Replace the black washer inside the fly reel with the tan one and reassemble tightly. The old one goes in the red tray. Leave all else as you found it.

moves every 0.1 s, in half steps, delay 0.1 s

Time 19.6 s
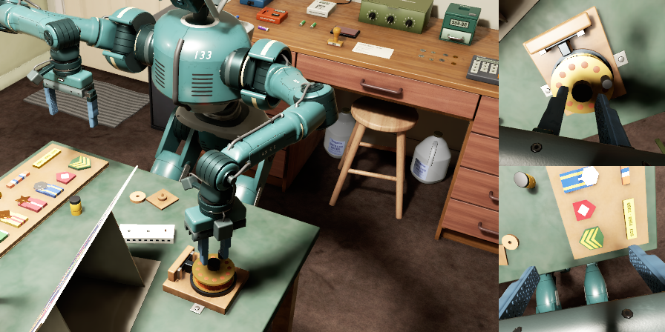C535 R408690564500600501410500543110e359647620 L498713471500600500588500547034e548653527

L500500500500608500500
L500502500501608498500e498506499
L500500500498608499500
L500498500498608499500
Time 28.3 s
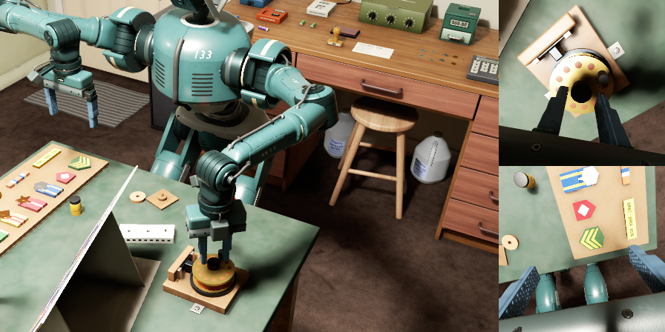C535 R408691564500600501410500543110e359647620 L498713471500600499599500517034e548654527

L500500500500606500500
L500500500498608499500e500500500
L500500500498608499500
L499498502498608499500
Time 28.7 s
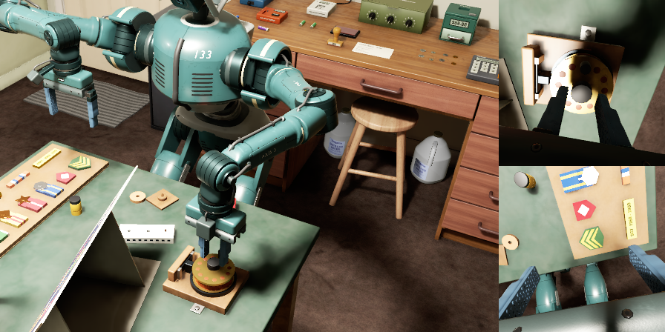C535 R408690564500600501410500543110e359647620 L498713471500600500582500442034e548656527

L502502501500608500500
L500500500500608500500e502502501
L500500500498606499500
L498500499498608499500
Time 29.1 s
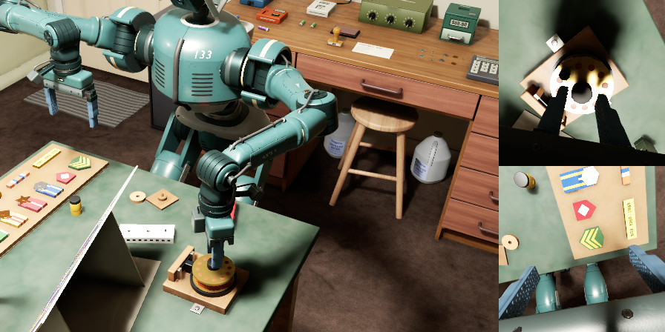C535 R408690564500600501410500543110e359647619 L498713471500600500516500401034e549657526

L500500500500608500500
L500500500500608500500e500502500
L500500500498606499500
L500500500498608499500
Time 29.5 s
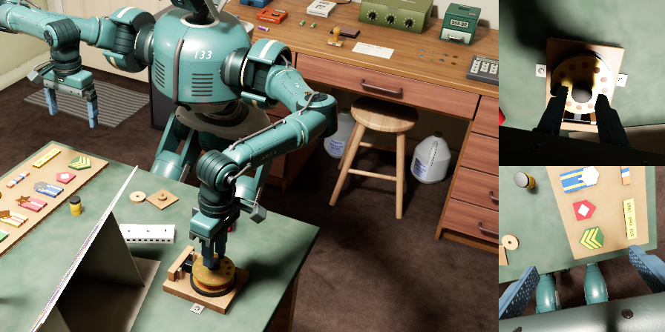C535 R408690564500600501410500543110e359647619 L498713471500600500441500419034e549658526

L500500500498608499500e501506498
L500500500500608500500
L500500500500606500500e500500500
L500502500500606500500
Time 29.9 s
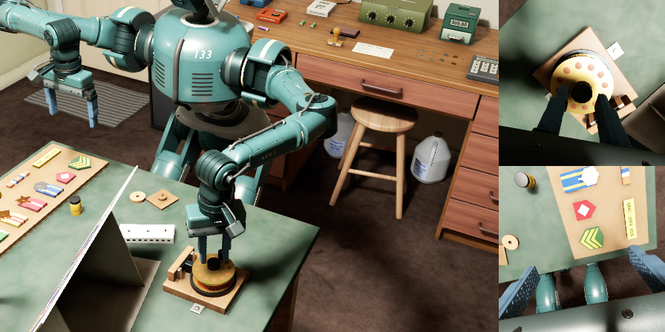C535 R408690564500600501410500543110e359647619 L498713471500600500401500484034e549659526

L500510500497590501500
L500528500500564500500
L500530500500534500500
L498516499500512500500
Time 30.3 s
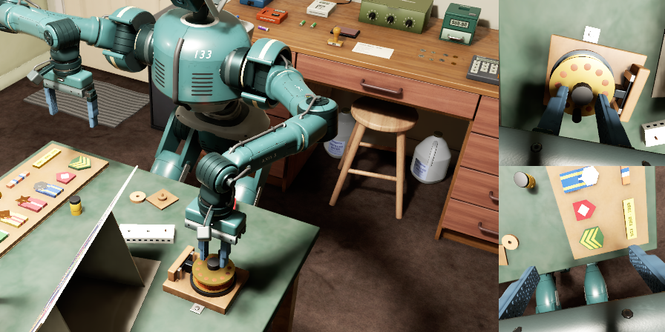C535 R408690564500600501410500543110e359647620 L498716471500600500411500547034e549661526

hold
L500500500500500500485
hold
hold
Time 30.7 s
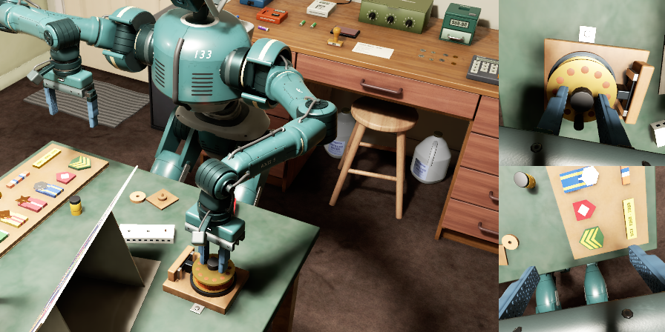C535 R408690564500600501410500543110e359647620 L497718471500600500414500552034e549662526

hold
hold
L502500501500482500492
L500500500500456500500e501490503
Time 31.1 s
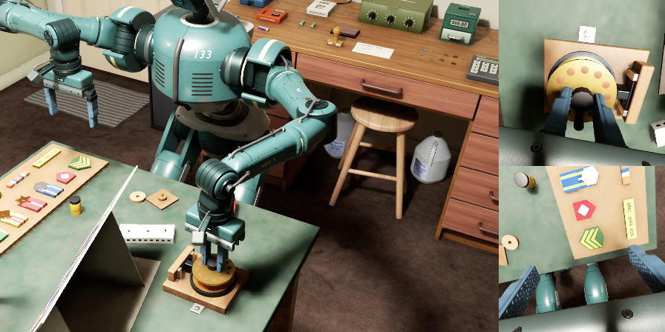C535 R408690564500600501410500543110e359647620 L497718471500600500414500552026e549662526

L500500500500428500500
L500498500500406500500
L500498500502394501500
L500498500502390501500e499492502
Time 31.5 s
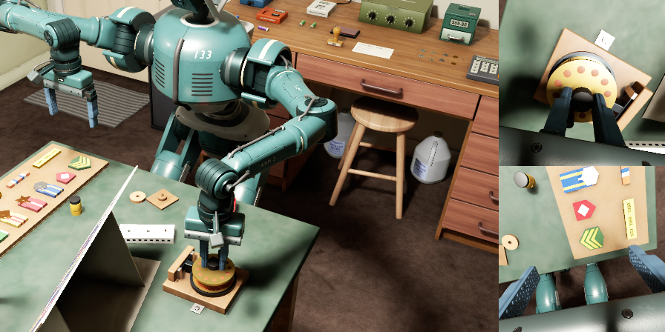C535 R408690564500600501410500543110e359647620 L498718471500600500400500506026e549661526

L500498500502388501500
L500498500502388501500
L500498500500390500500
L500498500500390500500e501490503
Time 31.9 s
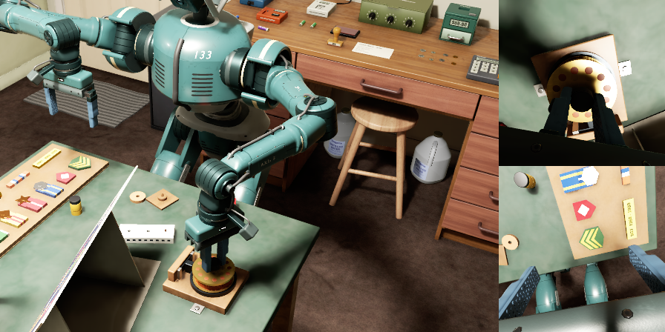C535 R408690564500600501410500543110e359647620 L498718471500600500427500432026e549660526

L500498500502388501500
L500498500502388501500
L500500500500390500500e501492503
L500500500500390500500
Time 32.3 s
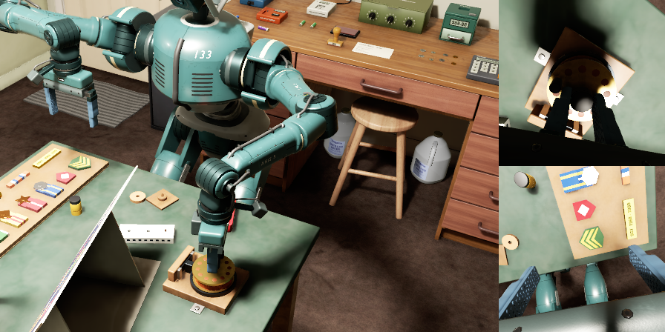C535 R408690564500600501410500543110e359647619 L498718471500600500499500400026e549659526

L500498500500390500500
L500500500502388501500e499494502
L500500500502388501500
L500498500502390501500
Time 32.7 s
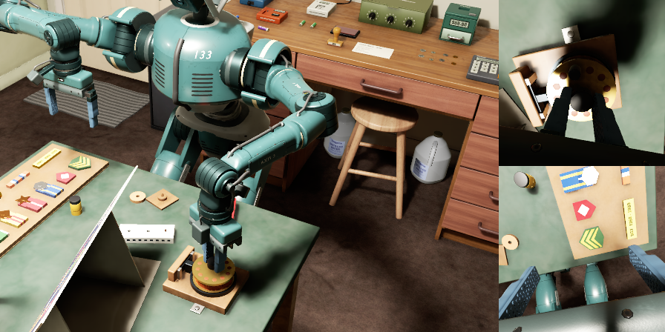C535 R408690564500600501410500543110e359647620 L498718471500600500564500424026e548658526

L500498500500390500500e499492502
L500500500500388500500
L500498500502388501500
L500500500502390501500e499492502
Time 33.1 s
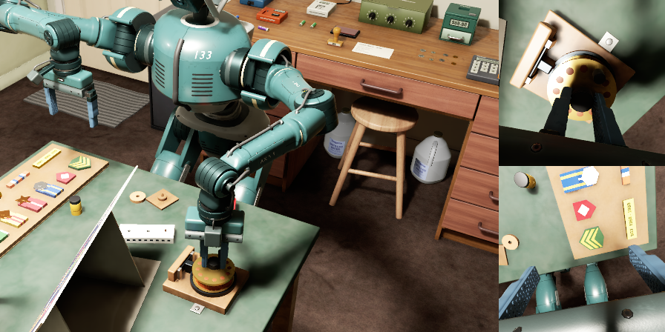C535 R408690564500600501410500543110e359647620 L498717471500600500600500505026e548656526

L500500500500390500500
L500498500500390500500e498486503
L500500500502388501500
L500498500502388501500
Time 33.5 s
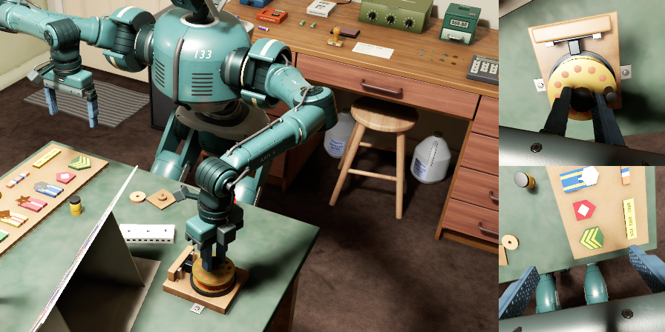C535 R408691564500600501410500543110e359647620 L498717471500600500566500575026e548654527

L500498500500390500500e498488503
L500498500500390500500
L500500500500400500500
L500500500500418500500
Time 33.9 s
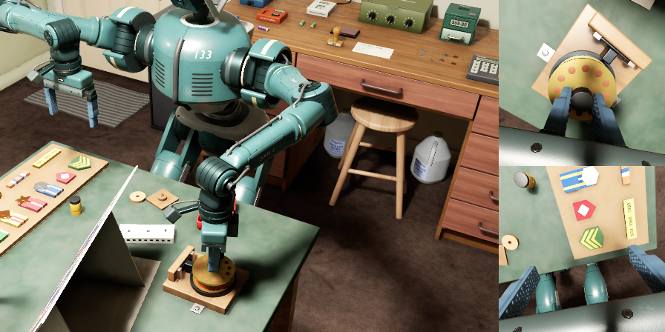C535 R408690564500600501410500543110e359647620 L498717471500600500490500600026e547652527

L500500500500446500500
L500498500500476500500
L500500500
hold
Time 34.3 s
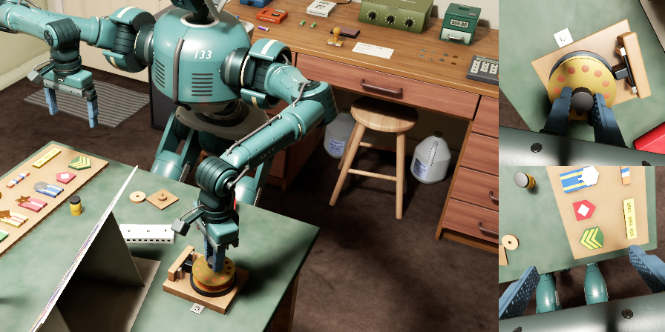C535 R408690564500600501410500543110e359647620 L498717471500600500451500587026e547652527

hold
L500492500
L502482501
L507470507500502500500e510480510
L518466520500506500500
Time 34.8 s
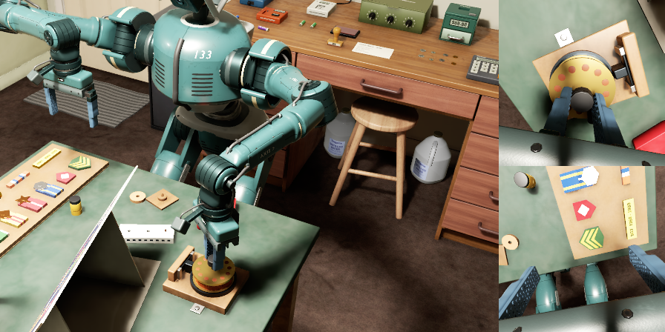C535 R408690564500600501410500543110e359647619 L498715471500600500451500587026e547652527

L534474538500514500500
L552490558500520500500
L563500570502522501500
L567502575502524501500
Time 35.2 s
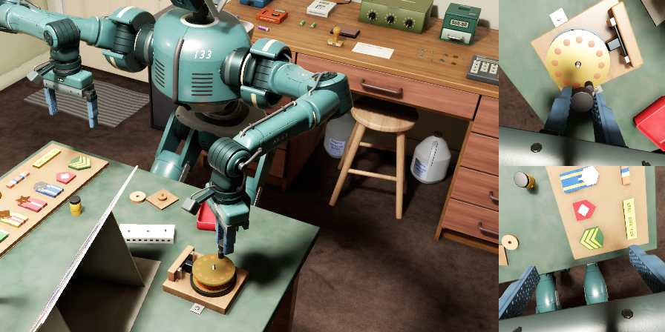C535 R408691564500600501410500543110e359647620 L504710479500600499459501591026e558648532

L558518567501522498500e578516542
L544540550501518498500e556522531
L527562528e533538513
L512574511
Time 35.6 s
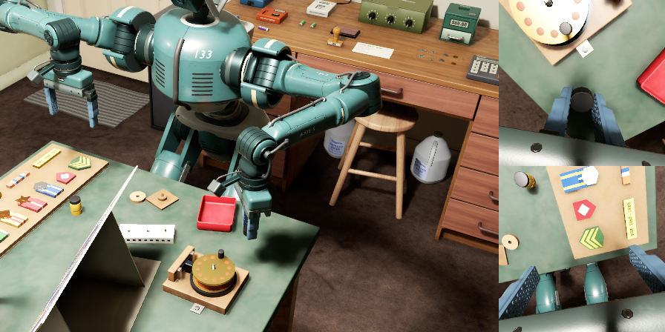C535 R408690564500600501410500543110e359647620 L516714492500600499473501596026e574652540

L502570501
L500558500
L500544500
L500530500
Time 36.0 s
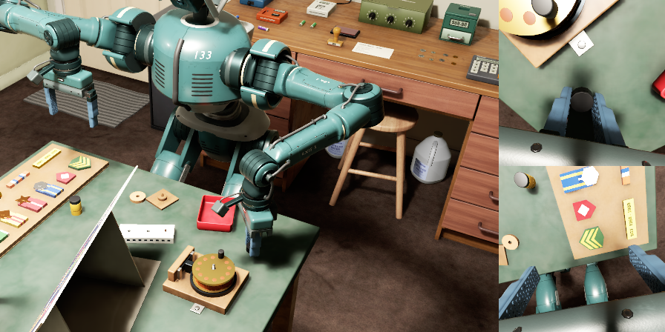C535 R408690564500600501410500543110e359647620 L518728494500600500474500597026e576659540

L498516499
hold
hold
L500500500
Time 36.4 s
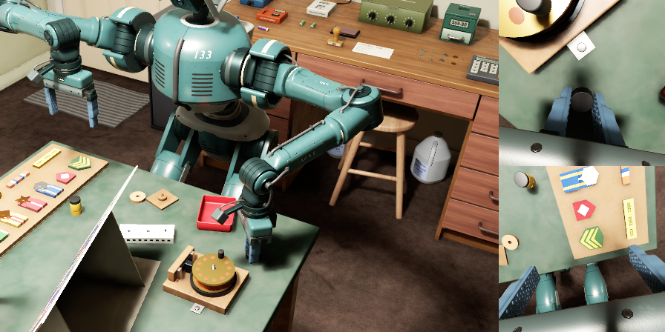C535 R408690564500600501410500543110e359647620 L518732494500600500474500597026e575660539

hold
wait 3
L500500500500500500510
hold
hold
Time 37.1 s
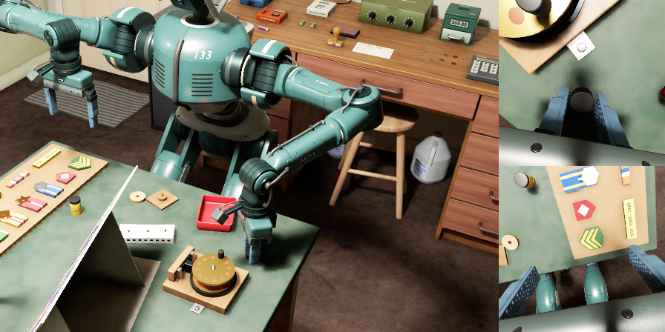C535 R408690564500600501410500543110e359647620 L518732494500600500474500597032e575660539

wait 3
L500490500
L502476501500502500540
L502454501500502500540
L500438500500500500540
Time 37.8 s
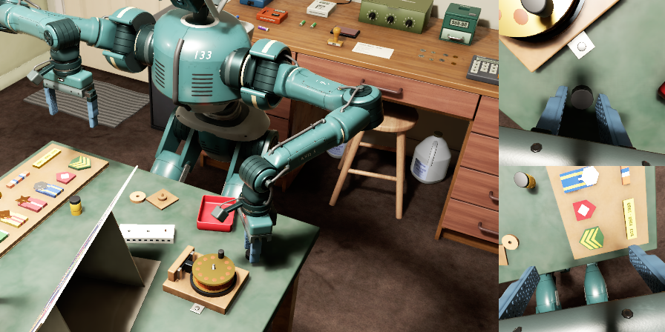C535 R408690564500600501410500543110e359647620 L518730494500600500475500597036e576659539

L498430499500500500540
L498432496500500500540
L480444479500504500539
L462460459500510500500e449470472
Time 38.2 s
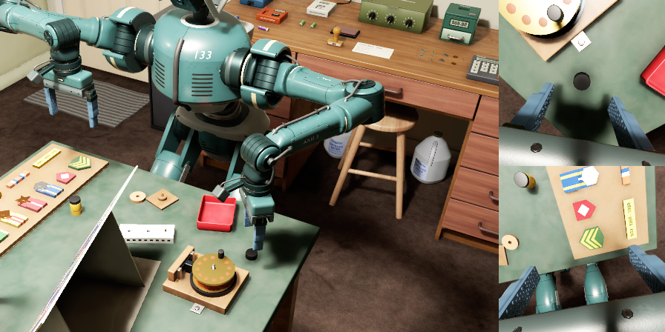C535 R408690564500600501410500543110e359647620 L518716493500600500475500597072e576656541

L443480439500516500500e424472459
L435494426500518500500e408482453
L431508423500520500500e403498455
L438520431498518499500e408512461
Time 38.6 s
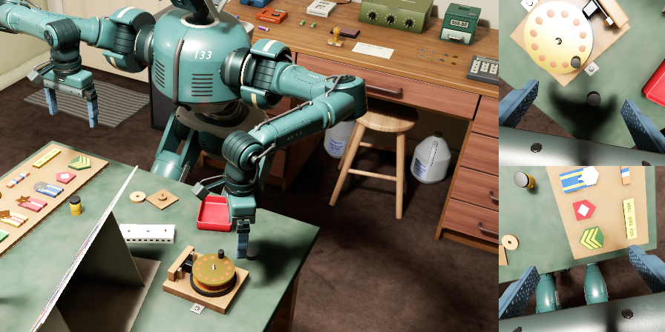C535 R408690564500600501410500543110e359647620 L507710482500600500485500599102e562651533

L458542452498512499500e435520474
L479560474
L494556491
L499540497499500502500
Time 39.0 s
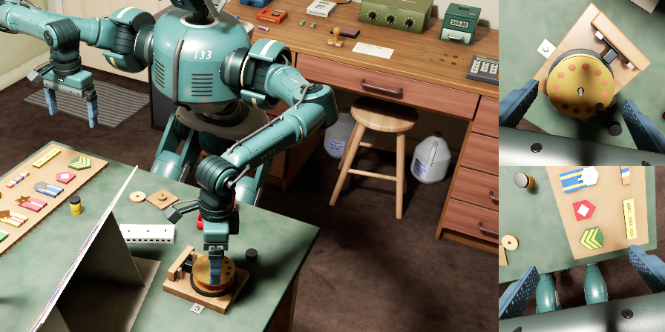C535 R408691564500600501410500543110e359647620 L498718471501600501494500600102e547655527

L500520500
hold
hold
L500498500500500500471
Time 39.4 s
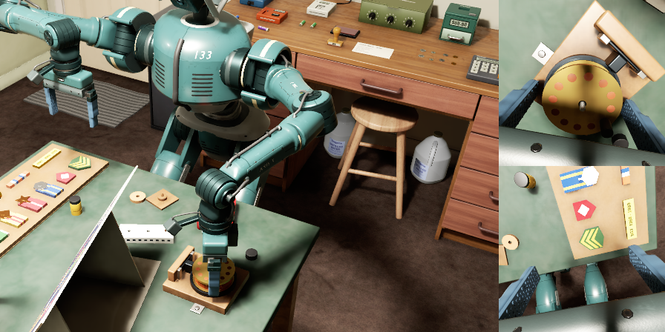C535 R408690564500600501410500543110e359647620 L497724471500600500494500600102e547657526

hold
L500500500
hold
hold
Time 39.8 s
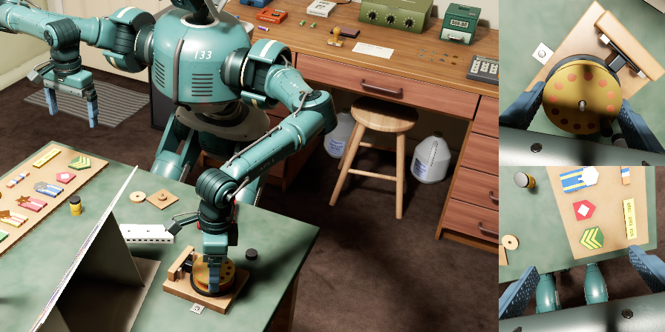C535 R408690564500600501410500543110e359647620 L497723471500600500494500600083e547657526

hold
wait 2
L500488500
L500472500
L500456500
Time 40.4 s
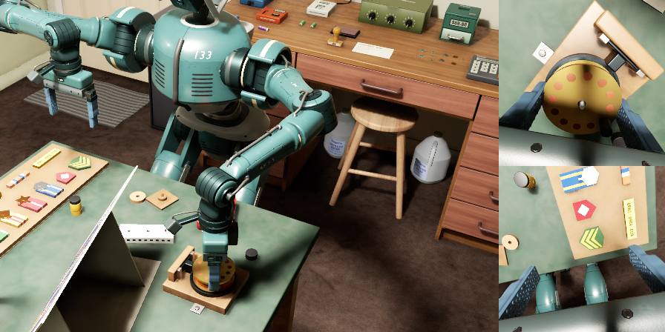C535 R408690564500600501410500543110e359647620 L498723471500600500494500600082e548657526

L502448501
L505446506
L511450515e516474511
L528468537500504500500e545480519
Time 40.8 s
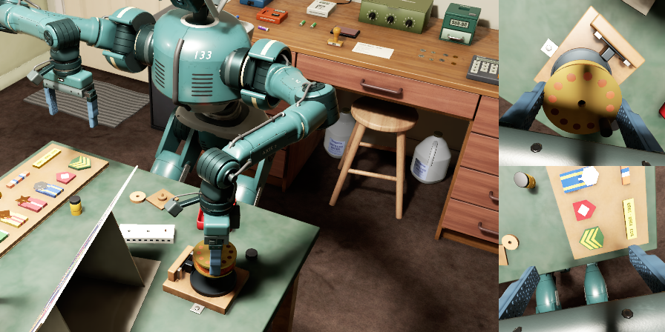C535 R408690564500600501410500543110e359647620 L498711472500600500494500600082e548653527

L544486560500508500500e574488530
L559498577500510500500e592498539
L566500584501512498500
L568500588503512499500
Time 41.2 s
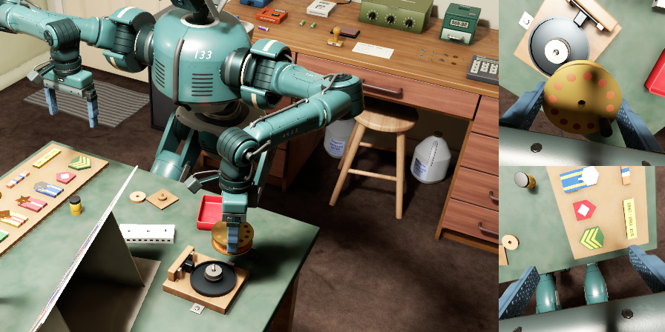C535 R408691564500600501410500543110e359647619 L508708485500600499500501600082e562650533

L568500588503512499500
L568502588501512498500
L566504587501510498500
L557520576502510501500
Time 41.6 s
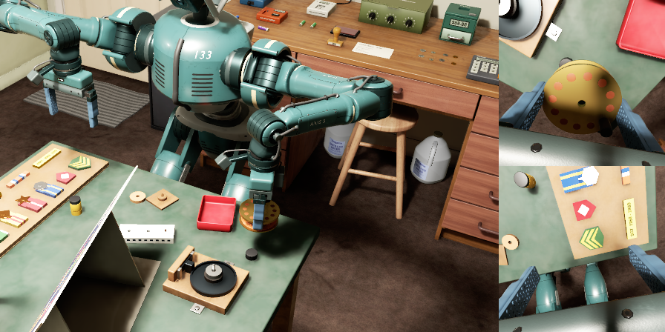C535 R408690564500600501410500543110e359647620 L521708501500600499508501600082e582657545

L546540561502508501500
L528562537
L510574514
L502572501501500498500
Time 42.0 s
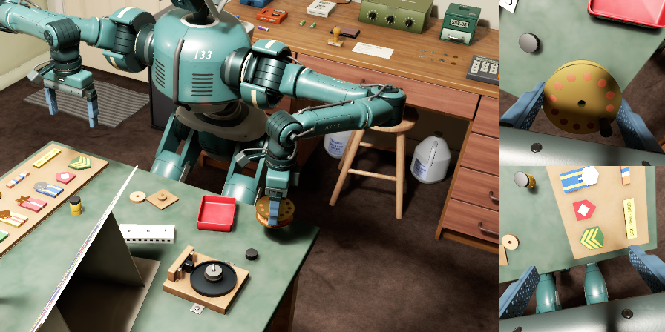C535 R408690564500600501410500543110e359647620 L530718514499600500513500599082e593667556

L500560500
L500542500
L500526500
L500512500
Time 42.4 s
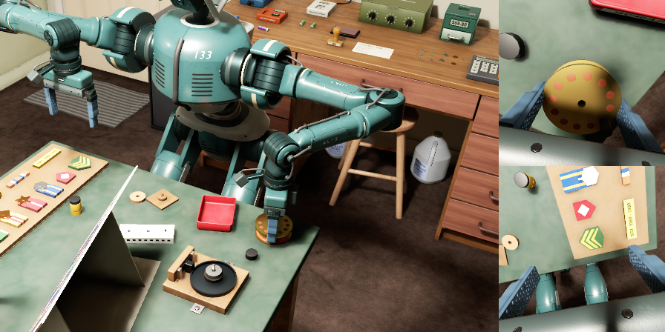C535 R408690564500600501410500543110e359647620 L530729514500600500513500599082e593669556

hold
hold
L500500500
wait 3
L500500500500500500519
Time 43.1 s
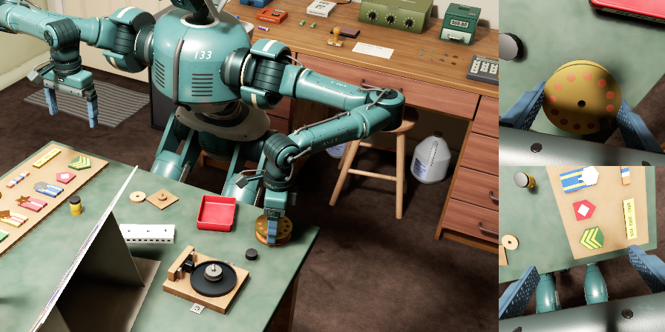C535 R408690564500600501410500543110e359647620 L530729514500600500513500599082e593669556

hold
hold
hold
hold
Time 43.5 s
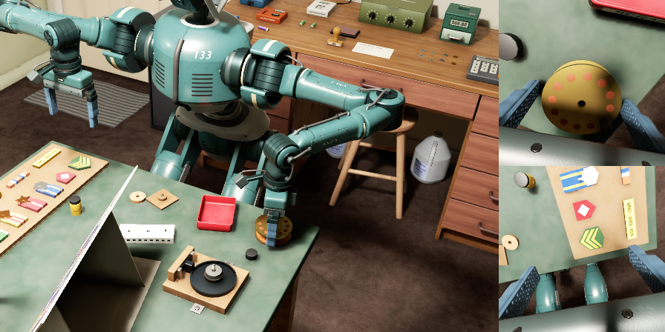C535 R408690564500600501410500543110e359647620 L530729514500600500513500599101e593669556

hold
L500490500
L500478500
L500458500
L500442500500500500460
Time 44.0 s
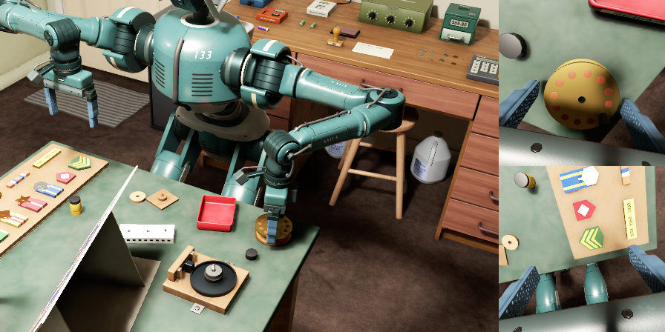C535 R408690564500600501410500543110e359647620 L530727514500600500513500599101e593669556

L499434497500500500460
L494436491500500500460
L477452470500502500460
L459470447500502500467
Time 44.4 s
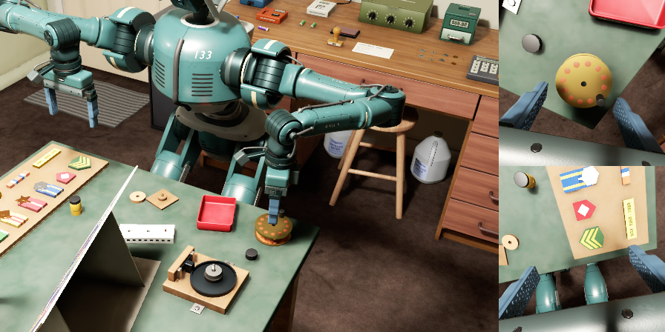C535 R408690564500600501410500543110e359647620 L529713513500600500513500599077e592667555

L444488430e439454441
L438496421e428456438
L436498417500502500500e422462441
L437500415e417472445
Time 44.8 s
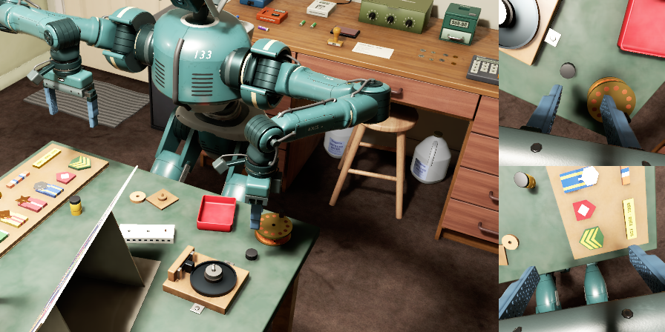C535 R408690564500600501410500543110e359647620 L518710498500600500514500599048e580658544

L437500415497502501500e413478450
L439502416497502501500
L441508420
L445520428500502500500
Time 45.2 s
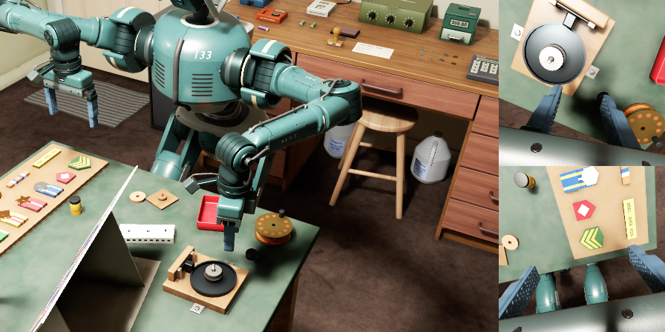C535 R408690564500600501410500543110e359647619 L504710480500600500515500599048e562653532

L462540449
L482556473
L495552489497500501500
L499536497
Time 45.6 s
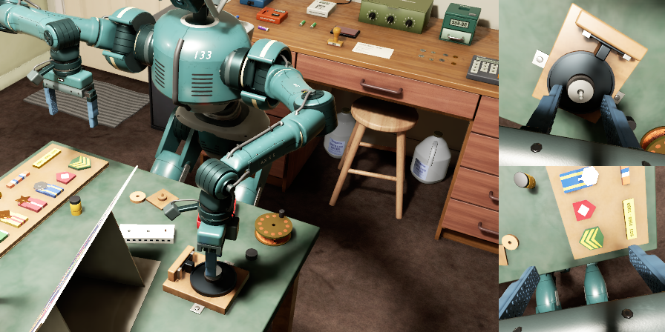C535 R408690564500600501410500543110e359647620 L498719471500600501516499599048e548657526

L500518500
hold
hold
L502500501500500500475
hold
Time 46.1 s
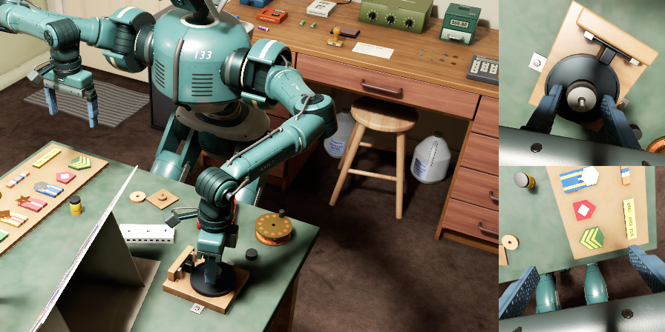C535 R408690564500600501410500543110e359647620 L497723471500600500516500599048e548659526

L500500500
hold
hold
hold
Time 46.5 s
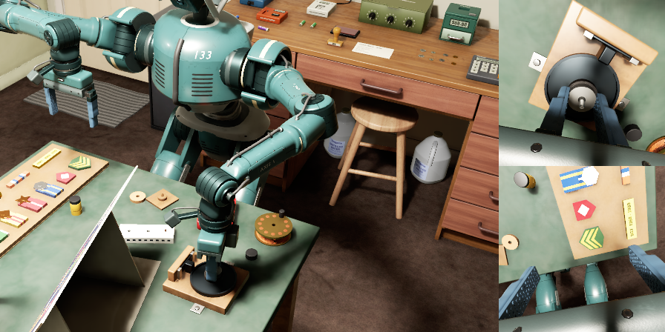C535 R408690564500600501410500543110e359647620 L498723471500600500516500599030e548659526

hold
L500500500500500500492
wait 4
L500490500
L500476500e499482504
L500460500
L501452503
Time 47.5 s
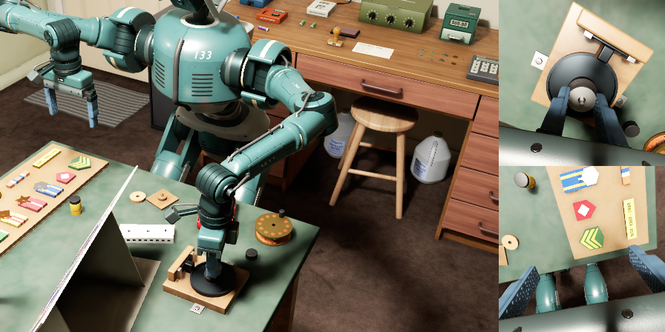C535 R408690564500600501410500543110e359647620 L498719471500600500516500599030e548658526

L503456517
L505466535500502500500
L507480561
L509494582500504500500
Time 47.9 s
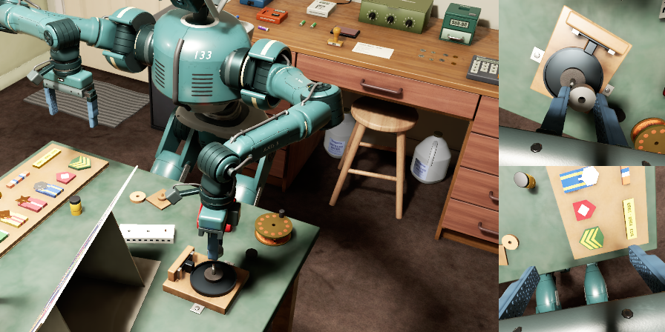C535 R408690564500600501410500543110e359647620 L498711476500600500517500599030e551654528

L512502596e562496526
L511506597503504499500e555496526
L507528578
L505552552
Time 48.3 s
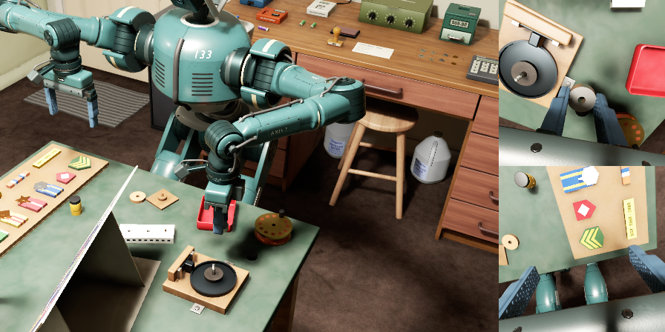C535 R408690564500600501410500543110e359647619 L500711495500600499520501598030e564652533

L503568527
L502572508500500500500
L500566500
L500552500
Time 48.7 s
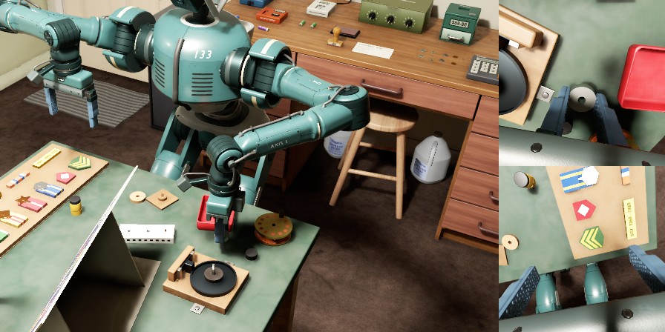C535 R408690564500600501410500543110e359647620 L501725500500600500520500598030e567657534

L500536500
L500522500e498502499
L498510499e494494498
Le500498500
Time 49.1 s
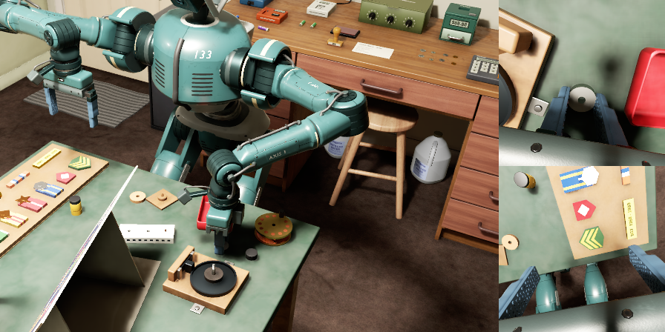C535 R408690564500600501410500543110e359647620 L501732500500600500520500598030e566660533

hold
hold
L503504499500500500512
hold
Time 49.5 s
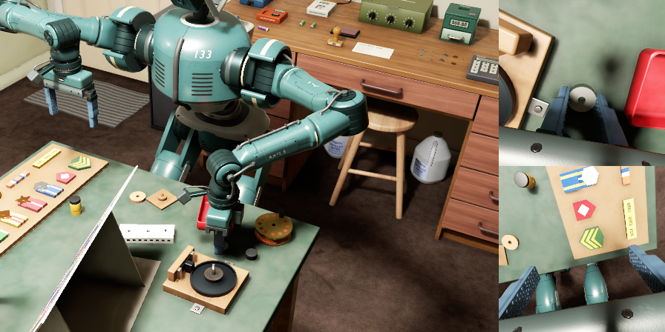C535 R408690564500600501410500543110e359647620 L500732500500600500520500598030e566660533

hold
hold
hold
hold
L498486499
